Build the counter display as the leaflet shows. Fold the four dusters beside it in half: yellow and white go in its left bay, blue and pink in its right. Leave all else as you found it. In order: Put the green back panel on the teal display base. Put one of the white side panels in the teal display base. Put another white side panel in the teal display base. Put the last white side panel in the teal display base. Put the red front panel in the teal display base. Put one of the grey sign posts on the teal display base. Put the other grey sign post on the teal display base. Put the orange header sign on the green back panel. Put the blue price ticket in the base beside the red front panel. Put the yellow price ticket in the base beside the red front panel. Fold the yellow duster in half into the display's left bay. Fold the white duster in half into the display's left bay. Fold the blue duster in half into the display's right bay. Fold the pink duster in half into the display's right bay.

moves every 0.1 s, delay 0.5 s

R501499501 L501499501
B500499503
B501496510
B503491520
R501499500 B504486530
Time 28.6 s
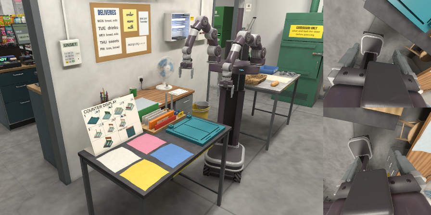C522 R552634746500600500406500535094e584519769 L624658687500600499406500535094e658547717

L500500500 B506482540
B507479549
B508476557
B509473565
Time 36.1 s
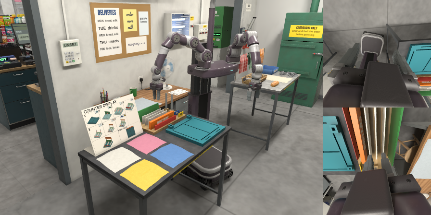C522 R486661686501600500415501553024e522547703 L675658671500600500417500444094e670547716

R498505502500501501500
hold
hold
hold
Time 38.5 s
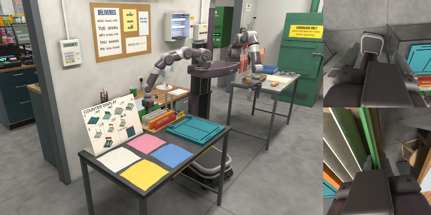C522 R471698690501600499424501565024e511586705 L675658671500600500417500444094e670547716

R500494501
R500489501
R500479501
R500471501
R500463501
R500459501
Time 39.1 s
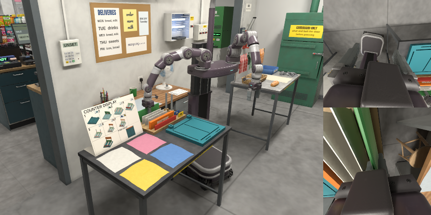C522 R471698690501600499423501564010e511586705 L675658671500600500417500444094e670547716

R500461501
R501467501
R501477501
R500485500
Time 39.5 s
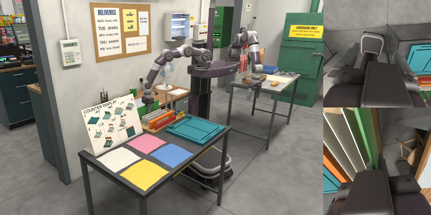C522 R471688690500600499423501564010e511578705 L675658671500600500417500444094e670547716

R500492500
hold
hold
R505498500
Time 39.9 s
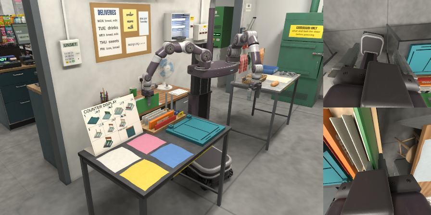C522 R471674690500600499423501564010e513565706 L675658671500600500417500444094e670547716

R511498498
R521498493
R530498489
R537498487500501500500
R541498485
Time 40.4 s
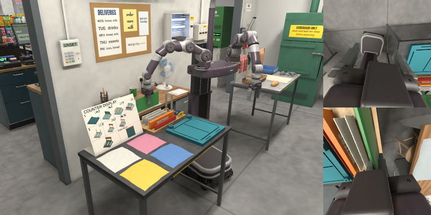C522 R471671690501600500423501564010e514562706 L675658671500600500417500444094e670547716

R543498484
R544499484
R543499485
R543498485500500500500
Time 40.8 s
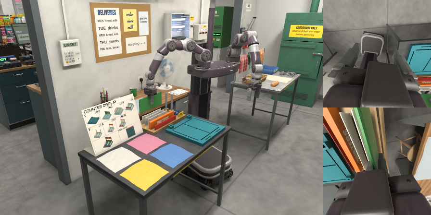C522 R478671687501600500423501564010e517558703 L675657671500600499417500444094e670547716

R543498484
R543499484
R543499485
R543499485
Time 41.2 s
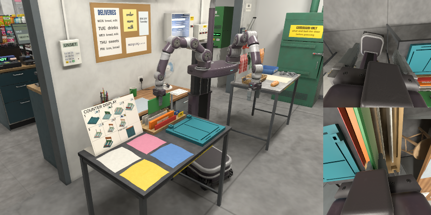C522 R496671680500600500424500565010e524552696 L675658671500600500417500444094e670547716

R543500485500501499500
R541504484
R535516487
R527527490
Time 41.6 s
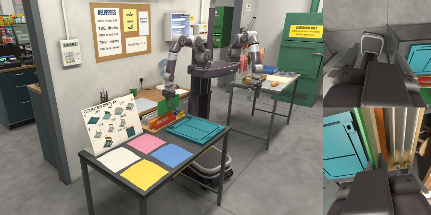C522 R514672672499600500424499565010e533549688 L675658671500600500417500444094e670547716

R515533494
R506532499
R501524502
R500513502
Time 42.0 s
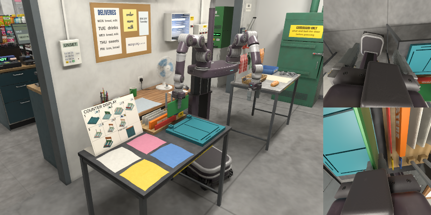C522 R532673665499600500425500566010e544548679 L675658671500600500417500444094e670547716

R500505502
hold
hold
hold
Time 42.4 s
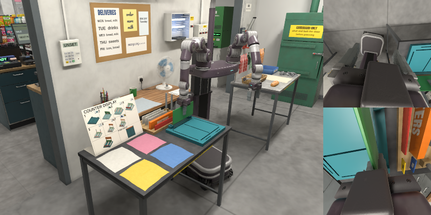C522 R540686662500600500425500566010e546560672 L675658671500600500417500444094e670547716

R500502500e504504503 Le499501499
R500504500500500501500e505508504 Le499501499
R500505501e504508502 Le500501499
R500504501501500501500e503507501 Le500500498
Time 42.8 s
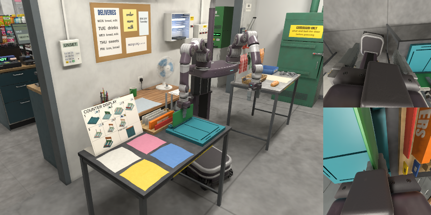C522 R540690662500600500425500566010e546564671 L675658671500600500417500444094e670547716

R500502501e501505499
hold
hold
hold
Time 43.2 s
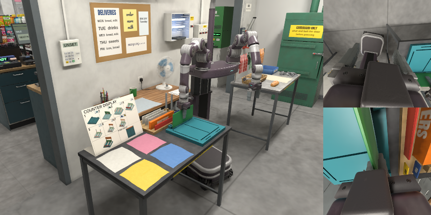C522 R540692662500600500424500566010e546566672 L675658671500600500417500444094e670547716

R501500502
R501501502499499500500
R501502502
R500502502
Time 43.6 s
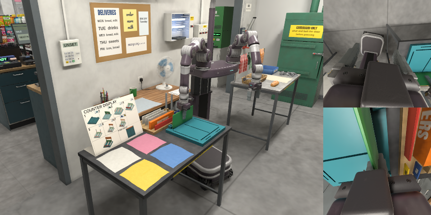C522 R539693662499600501425498566010e547567672 L675658671500600500417500444094e670546715

R500503501
R500503501
R500502501
R500501501
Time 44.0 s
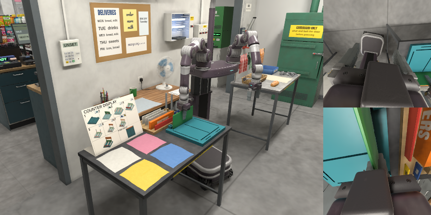C522 R540694662499600501424499565010e547568672 L675658671500600500417500444094e670546715

hold
hold
hold
R500500502
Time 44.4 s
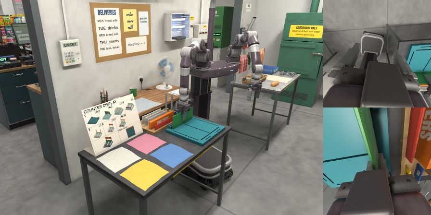C522 R539696662499600500424499565010e547570672 L675658671500600500417500444094e670546715

R501502502
R501503501
R500503501
hold
hold
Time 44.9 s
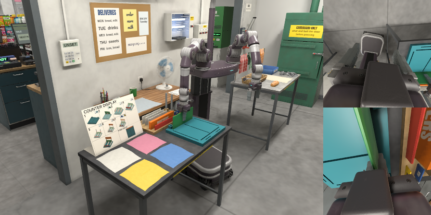C522 R539696662499600500424499565010e547570672 L675658671500600500417500444094e670546715

hold
R500500501
R500502501
R500503501
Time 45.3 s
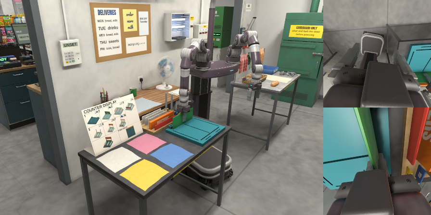C522 R540698662499600500424499565010e547572672 L675658671500600500417500444094e670546715

R500504501
hold
hold
R500506501
R500508501
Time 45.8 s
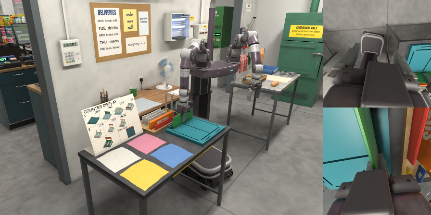C522 R540698662499600501424499565010e546572672 L675658671500600500417500444094e670546715

R500510501
R500512502
R500512502
hold
hold
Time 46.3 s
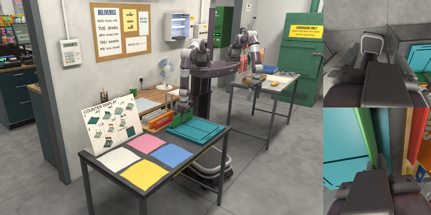C522 R540698662499600501424499565010e546573672 L675658671500600499417500444094e670546715

hold
R501507502
R501505502
R501503502
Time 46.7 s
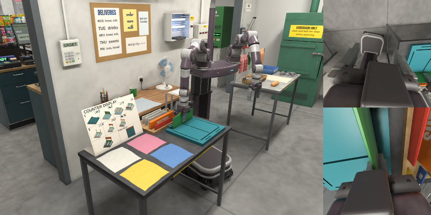C522 R539699662499600500424499565010e546574672 L675658671500600499417500444094e670547715

R501501502
R501499502
R501497502
R501497502
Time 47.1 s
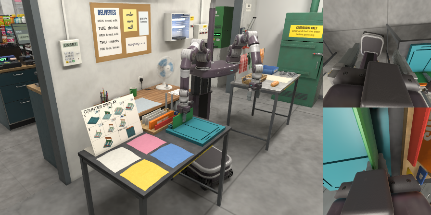C522 R539699662499600500424499565010e547574672 L675658671500600499417500444094e670547715

hold
hold
hold
R500497502
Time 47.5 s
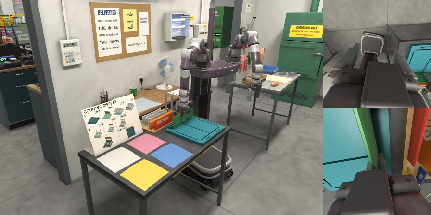C522 R539699662499600500424499565010e547573673 L675658671500600500417500444094e670547715

hold
R501497502
R501497502
hold
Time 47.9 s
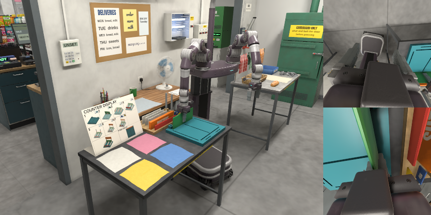C522 R539699662499600500424499565010e547573672 L675658671500600500417500444094e670546715

hold
hold
hold
hold
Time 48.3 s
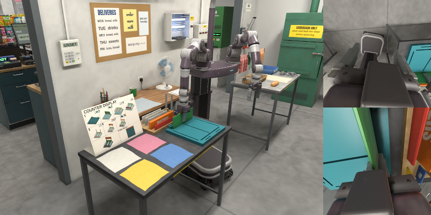C522 R539698662499600500424499565010e547572672 L675658671500600500417500444094e670546715

hold
R501499503
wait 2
R501501503
R501503503
R501505502
R501507502
R501508502
R501511502
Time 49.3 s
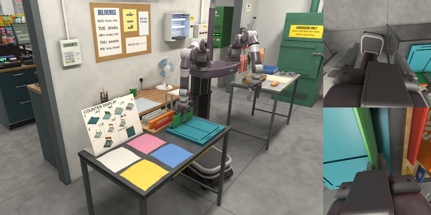C522 R539698662499600500424499565010e547572672 L675658671500600500417500444094e670546715

R501514502
R501515502
hold
R501511502
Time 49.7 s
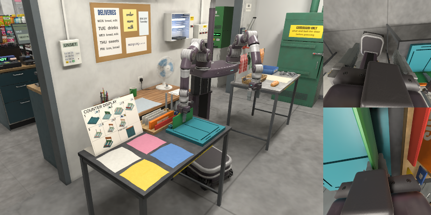C522 R539699662499600500424499565010e547574672 L675657671500600499417500444094e670546715

hold
hold
R501511502
R501512502
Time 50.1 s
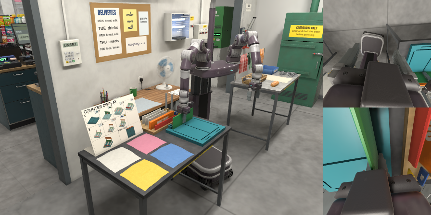C522 R539701662499600500424499565011e547575672 L675658671500600499417500444094e670547715

R501514502
R501515502
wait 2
R501513502
R501510502
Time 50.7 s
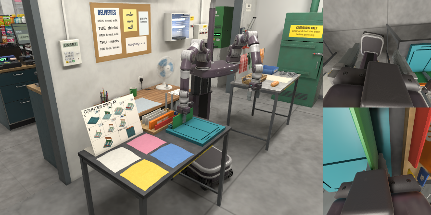C522 R540701662499600500424499565010e547576672 L675658671500600499417500444094e670547715

R501506502
R501502502
R501499502
R501497502
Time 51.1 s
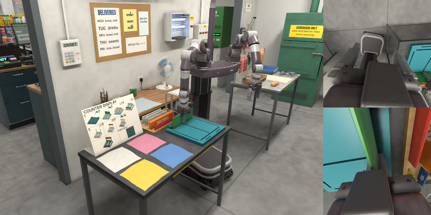C522 R540701662499600500424499565010e546576672 L675658672500600499417500444094e670547715

hold
R500497502
hold
hold
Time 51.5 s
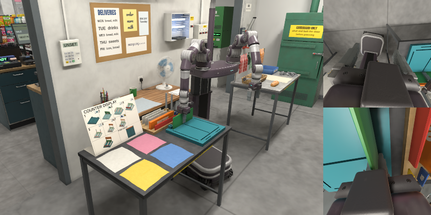C522 R540701662499600500424499565010e547575672 L675658671500600500417500444094e670547715

R501496502
R501493502
R501492502
R501492502
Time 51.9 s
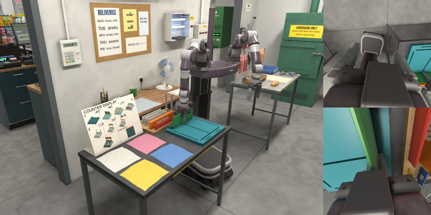C522 R540700662499600500424499565010e547575673 L675657671500600500417500444094e670546715

R500492502
R500493502
R500495501
hold
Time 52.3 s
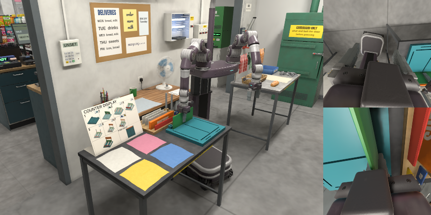C522 R540699662499600500424499565010e547573673 L675657671500600500417500444094e670546715

hold
hold
R501501502
R501503502
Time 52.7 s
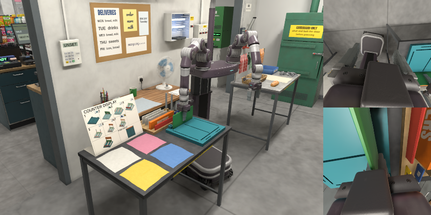C522 R540696662499600500424499565010e547571673 L675658671500600500417500444094e670546715

R500504501
R500505501
R501505502
R501504502
hold
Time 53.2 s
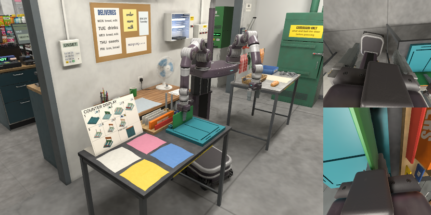C522 R540697662499600500424499565010e547571673 L675658671500600500417500444094e670546715

hold
hold
R500499502
R500500502
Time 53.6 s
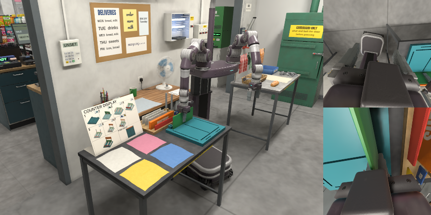C522 R540699662499600500424499565010e547573672 L675658671500600500417500444094e670546715

hold
hold
hold
R501499502
hold
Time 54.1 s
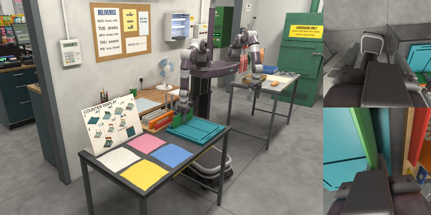C522 R540700662499600500424499565010e547574672 L675658671500600500417500444094e670546715

hold
R501499502
hold
hold
R500499502
R500500502
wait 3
R501499502
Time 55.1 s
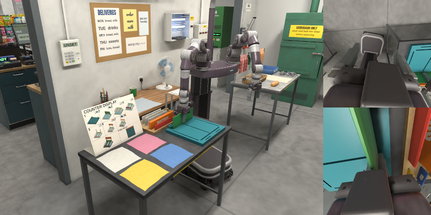C522 R540700662499600500424499565010e547574672 L675658671500600500417500444094e670546715

R501500502
hold
hold
hold
R501501502
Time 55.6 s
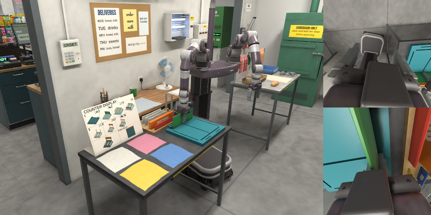C522 R540701662499600500424499565010e547575672 L675658671500600500417500444094e670546715

R501503502
R501505502
R501508502
R500510502
R500512502
hold
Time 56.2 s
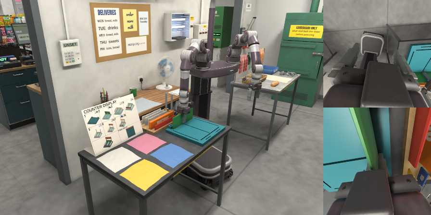C522 R540701662499600500424499565010e547575672 L675658671500600500417500444094e670546715

hold
R501510502
R501508502
R501505502
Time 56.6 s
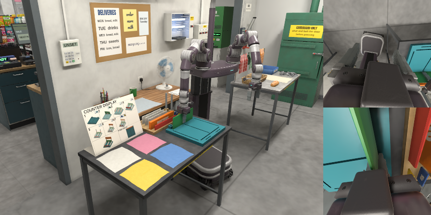C522 R540701662499600500424499565010e546575672 L675658671500600499417500444094e670546715

R501502502
R500500502
R500498502
hold
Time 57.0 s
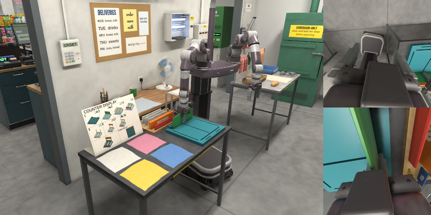C522 R540701662499600500424499565010e546575672 L675658671500600499417500444094e670547715

hold
R501498502500500500514
hold
R501499502
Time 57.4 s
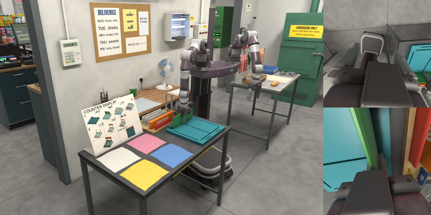C522 R540701662499600500424499565010e547575672 L675658671500600500417500444094e670547715

R500500501
hold
hold
hold
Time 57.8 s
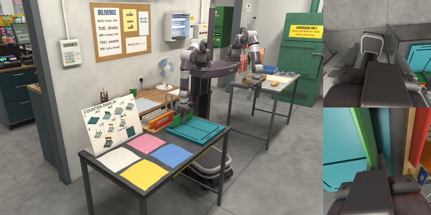C522 R540701662499600500424499565015e547575672 L675657671500600500417500444094e670546715

R500494501
R500487501
R500477501
R501468501
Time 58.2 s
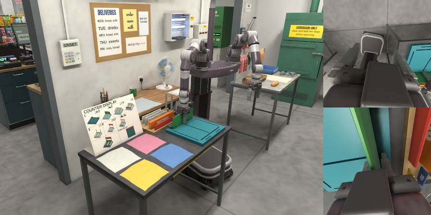C522 R540701662499600500424499565024e547575672 L675658671500600500417500444094e670546715

R501459502e499461499 Le500501501
R499454502500500500494e499457503 Le500501502
R493456504e498459510 Le500501502
R485462507e495467516 Le499501502
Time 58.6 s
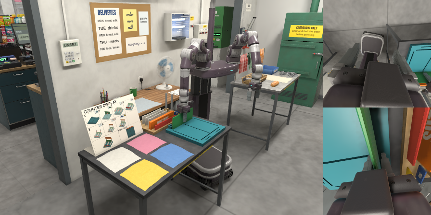C522 R540697662499600500424499565024e547573672 L675658671500600500417500444094e670546715

R471477512
R458492516
R452500518500500499500
R451502519
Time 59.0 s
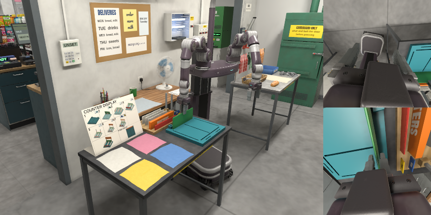C522 R539680662499600500424499565018e547557673 L675658671500600500417500444094e670547716

R451502519
R451501519
R451501519
R452502520
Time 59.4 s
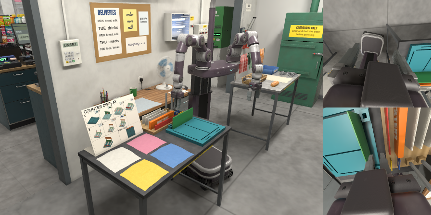C522 R526672667500600500424500565018e541548681 L675658671500600500417500444094e670547716

R451502519500499501500
R452504518
R459512517
R468521514
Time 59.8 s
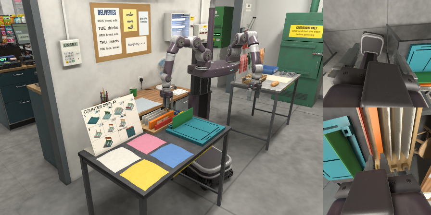C522 R505673675501600499424501565018e529551690 L675658671500600500417500444094e670547716

R482530508
R494536503
R500536501
R501532501
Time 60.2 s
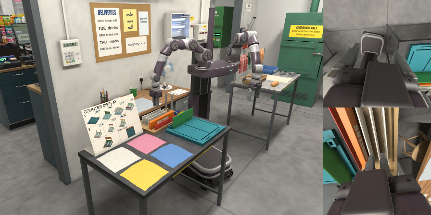C522 R485675682500600499424501564018e520558698 L675658671500600500417500444094e670547716

R501527501
R501522501
R501515501
R501508501
